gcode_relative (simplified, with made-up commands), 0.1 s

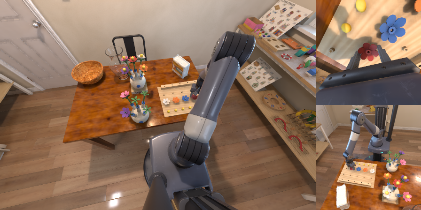R 457 -221 35, 0 0 -100, 45 90 0, 53. Base. Head -8 60. Camera 8 144 745, 50 -7 -86, -13 -99 0

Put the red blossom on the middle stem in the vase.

G91 G1 X0.3 Y-0.1 Z4.2 A0.0 B0.0 C0.0 S44.6
